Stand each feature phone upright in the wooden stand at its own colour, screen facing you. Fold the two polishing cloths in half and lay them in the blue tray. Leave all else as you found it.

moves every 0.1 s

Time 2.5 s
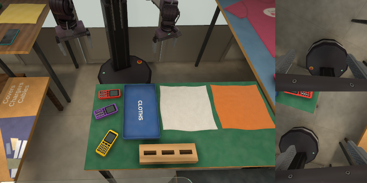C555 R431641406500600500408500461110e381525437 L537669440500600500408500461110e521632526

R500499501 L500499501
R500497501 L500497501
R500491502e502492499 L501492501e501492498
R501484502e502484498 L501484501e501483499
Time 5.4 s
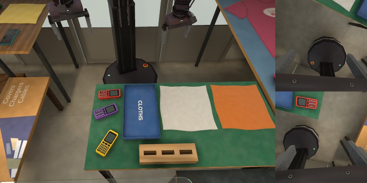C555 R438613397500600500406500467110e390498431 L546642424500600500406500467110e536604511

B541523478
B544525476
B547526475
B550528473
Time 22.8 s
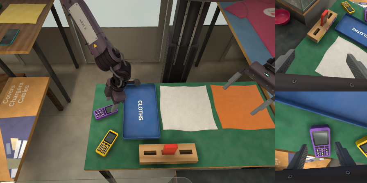C555 R468680354469594486541500409058e439567407 L585630330441573465449500586110e688544382

R500518501
R500521501
R501518501
R500511501500500500478
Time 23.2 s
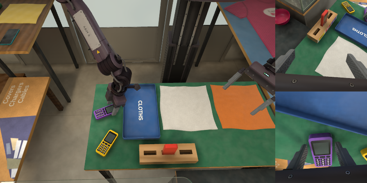C555 R468688354469594486541500409058e442572406 L585631330441573465449500586110e688544382

hold
hold
hold
R500500501
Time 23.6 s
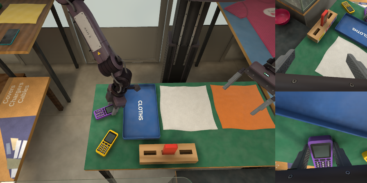C555 R468689354469594486540500409047e442573406 L585630330441573465449500586110e688544382

hold
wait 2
R500494501
R501487500500500499500
R504477496500504497500
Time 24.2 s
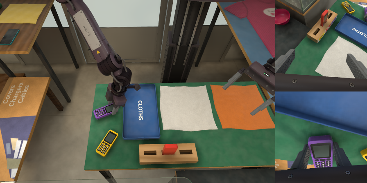C555 R468687354469594486541500409047e441571406 L585631330441573465449500586110e688544382

R509472492499508493500
R517475484498514487500
R524482476496520482500
R528486472494523480500
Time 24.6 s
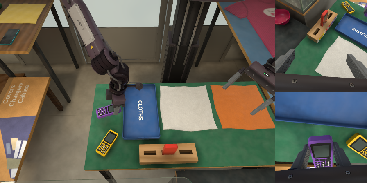C555 R475677347485598488520491402047e440570407 L585630330441573465449500586110e688544382

R529487470493523480500
R529488469491522480500
R528488469489522481500
R527488471488522481500
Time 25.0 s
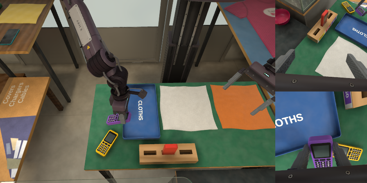C555 R487672333508597476481478404047e442572408 L585631329441573465449500586110e688544382

R526487472489523481500
R524486474489523481500
R523486476489522481500
R521486479488522481500
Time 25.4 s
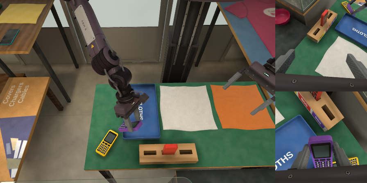C555 R498666321523586455443475422047e445576413 L585631330441573465449500586110e688544382

R520485481488522481500
R518485484487522482500
R516485485487522482500
R514486486486522483500
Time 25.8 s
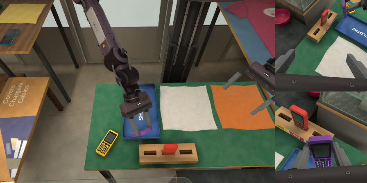C555 R506660313526568432415483450047e453582422 L585630330441573465449500586110e688544382

R513487485485522484500
R511490485484522487500
R510492484484521489500
R508496484486517492500
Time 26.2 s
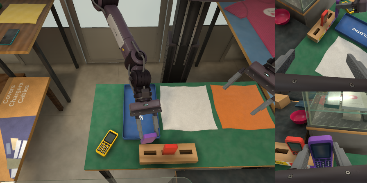C555 R511655306512545412401495484047e470593428 L585630330441573465449500586110e688544382

R506500484489513494500
R504503486493508496500
R502505491497504498500
R500503496
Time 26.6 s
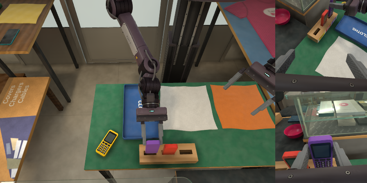C555 R513657299502534406400500498047e481598425 L586631329441573465449499586110e688544382

hold
hold
hold
hold
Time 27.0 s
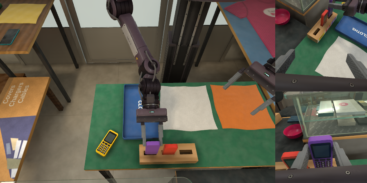C555 R513657299502534406400500498047e481599425 L586631330441573465449500586110e688544382

hold
R495502502500501500500
R491504503
R494505502
R497505501
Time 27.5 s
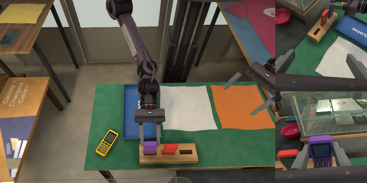C555 R511659299501535406400500499047e481598425 L586631330441573465449500586110e688544382

R499506501
R500509501
R499514501
R497517501
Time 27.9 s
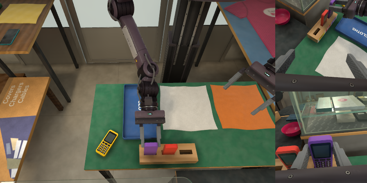C555 R511663300502534406400501498047e483599424 L586631330441573465449500586110e688544382

R496513500
R496509501
hold
R496501501500501501500
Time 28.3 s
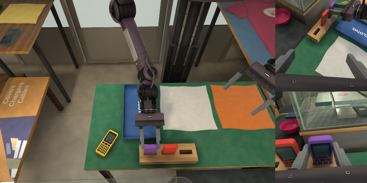C555 R511667299502534406400501498047e484600422 L586631329441573465449500586110e688544382

hold
hold
R496500501500501501511
hold
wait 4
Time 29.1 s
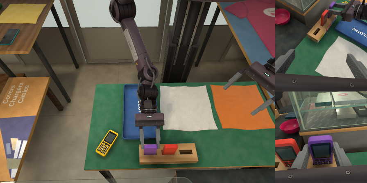C555 R511667299502534406400501498049e484600422 L586631330441573465449499586110e688544382

hold
R499500501
R500499502
R501497507
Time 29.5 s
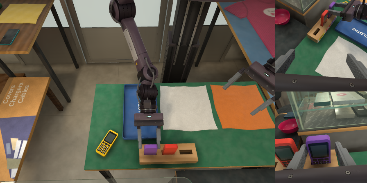C555 R510667300501534406400500499058e484600422 L585631329441573466449500586110e688544382

R501495513500499500500
R501495521501495501500
R500496525503490503500
R499501520506482505500e459483502
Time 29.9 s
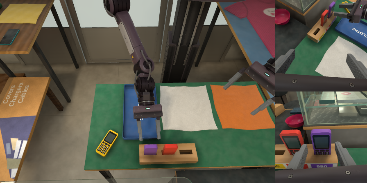C555 R511665307508537407400498491058e478597428 L586631330440573465449499586110e688544382

R499507513507475507500e451481488
R497510508507471509500
R496512507507470510500
R495512506506471512500
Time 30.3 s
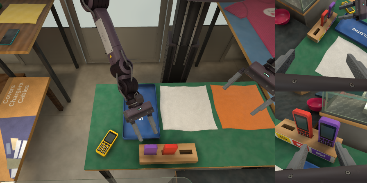C555 R510670312540551424416488447058e459588420 L585631329441573466449500586110e688544382

R495511507506471512500
R493510508506471513500
R490509507505471513500
R488508507505472514500
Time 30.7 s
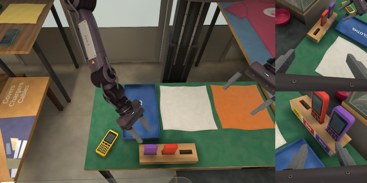C555 R507675315557566450450480416058e449581407 L585630330441573465449500586110e688544382

R486506507505473515500
R484505507505473517500
R482503507505474518500
R481502506504475519500
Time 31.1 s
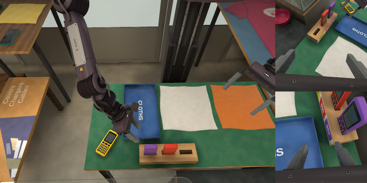C555 R499677318551583478492479403058e446576393 L585631329441573465449500586110e688544382

R480501506503475519500
R478499506502476520500
R476498505500477521500
R476497503498477522500
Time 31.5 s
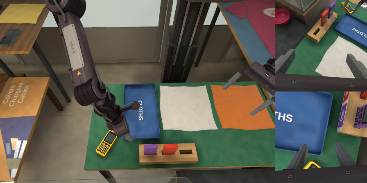C555 R489677320528596494534484407058e445572384 L585631329441573465449500586110e688544382

R476496503496477522500
R476496502494477521500
R476497501493477520500
R477498500491478519500
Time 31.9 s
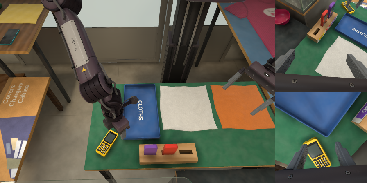C555 R478676320499599490567493426058e444568382 L585631330441573465449500586110e688544382

R479499499489478518500
R481502499489480515500
R485505499491484511500
R490507500493489507500
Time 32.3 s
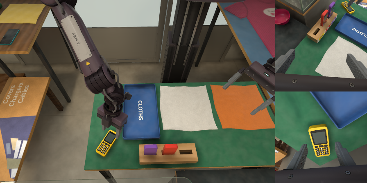C555 R471677319484595473586500448058e440565385 L585630330441573465449500586110e688544382

R495507500496494504500
R498505500
R500502501499499500500
hold
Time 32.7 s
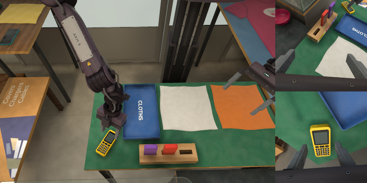C555 R470679319483594470588500452058e440565386 L585631329441573466449500586110e688544382

hold
R501505501
R501511501
R501518501
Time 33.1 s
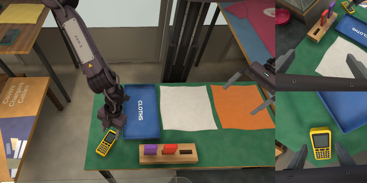C555 R470682319483594470588500452058e441567386 L585630330441573465449500586110e688544382

R501521501
R501517501
R500510501500500500478
R500504501
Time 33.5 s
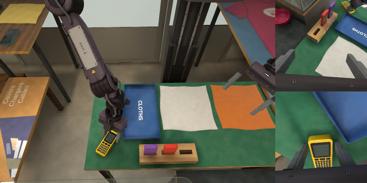C555 R470689319483594470587500452058e444571384 L585631329441573465449500586110e688544382

hold
hold
hold
hold
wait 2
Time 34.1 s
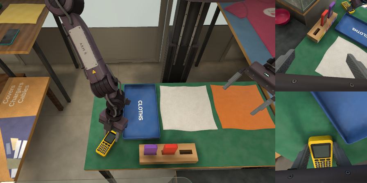C555 R470689319483594470587500452047e444571384 L585631330441573465449500586110e688544382

R500494501
R501486501500501499500
R505477501501504497500
R510473501502509495500
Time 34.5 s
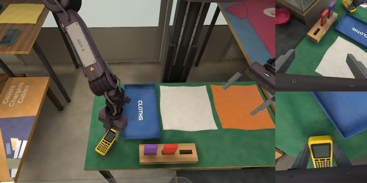C555 R471684320485595471586499449047e442568385 L585631329441573465449500586110e688544382

R519476500502516490500
R528482500502523485500
R532487500502525482500
R533488499500525482500e502503500
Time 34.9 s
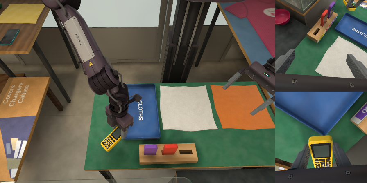C555 R482676319496597477565485425047e442568386 L585631330441573465449500586110e688544382

R533489498497526482500
R533489498496526482500
R534489498495525482500
R535488496494525483500
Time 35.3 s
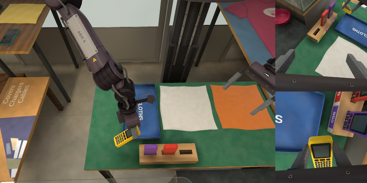C555 R497671318513595470525468409047e442570390 L585630330441573465449500586110e688544382

R535488495494526483500
R535488495495526483500
R535489495495525483500
R535488495495525482500
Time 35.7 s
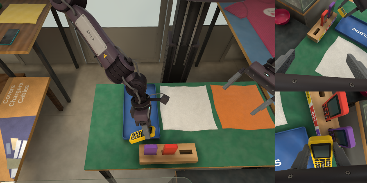C555 R510667315521588458485460409047e444575394 L585631330441573466449500586110e688544382

R534488495495525482500
R533488494495524481500
R532488494495523480500
R530489494494523480500
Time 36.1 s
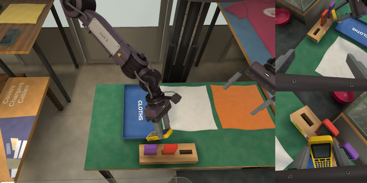C555 R527661312527576441438467429047e450582400 L585631330441573465449500586110e688544382

R528489494492523480500
R526489493491522480500
R524490492489522481500e533524509
R523491491487523483500
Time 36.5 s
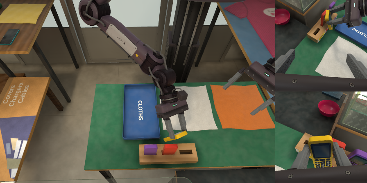C555 R537657309525562426413481455047e462592405 L585631330441573465449500586110e688544382

R521492490486523485500
R518495489487521488500
R515499488489517491500
R511502488491513493500
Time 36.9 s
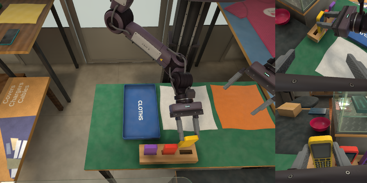C555 R547655303507540409401497491047e484602407 L586631330441573465449500586110e688544382

R505503490494508496500
R501504493497504498500
R500503496
hold
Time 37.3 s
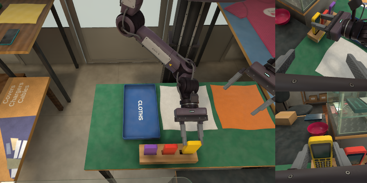C555 R549657299501535406400500499047e492604405 L586631329441573465449500586110e688544382

R499498501
hold
R499500502
R497502503500500501500
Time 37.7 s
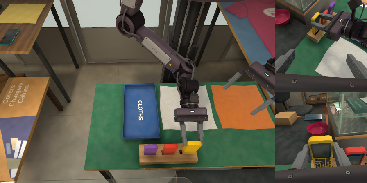C555 R549657300501535406400500499047e492604405 L586631330441573465449500586110e688544382

R496503504
R496503503
R498504502499499500500
R499507501
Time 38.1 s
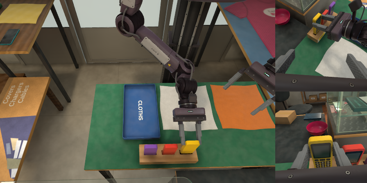C555 R548659300501534406400499498047e492604406 L586631330441573465449500586110e688544382

R499510501500500500500
R500512501
R499514501
R499512501
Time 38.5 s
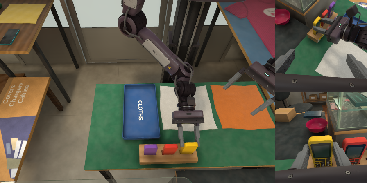C555 R548664300501534406400499498047e495604405 L586631330441573465449499586110e688544382

R499508501
hold
hold
R499500501500500500511
hold
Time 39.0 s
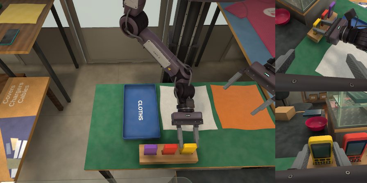C555 R548666300501534406400499498047e496604405 L586631330441573465449500586110e688544382

hold
hold
L499500502500501500460
R499498504 L499505505500502498460
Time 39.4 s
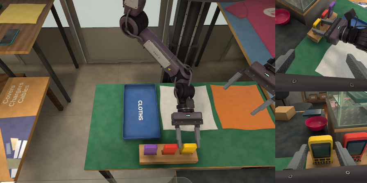C555 R548667300501534406400499498058e496604405 L586631330440573466449499586110e688544382

R499496508 L499512509501504495460
R499494516 L498524517503509491500
R499494523501498500484e486498510 L499535523504513487500
R497502524506490501500 L499543528504515484460
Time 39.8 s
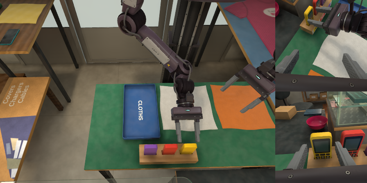C555 R548665307502535406400499497058e492604408 L585641336446581476461502592086e685549378

R494512520511482502500 L499547530503516482460e482528477
R493520516514477504500 L498549531503517480471
R493524513515474506500 L499547530503517480500
R492523513516473508500 L499539527503513482500
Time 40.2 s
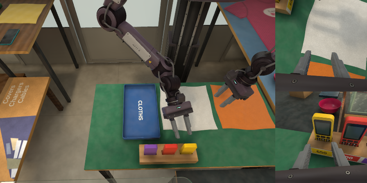C555 R545672314528553420406497465042e472598407 L585662349467594491487505599043e676563368

R492520517516473509500 L499529521503509485500
R493516523515473510500 L499521516503506489500
R493511528515473512500 L500514511503504493500
R493506533514474513500 L500510508502503495500
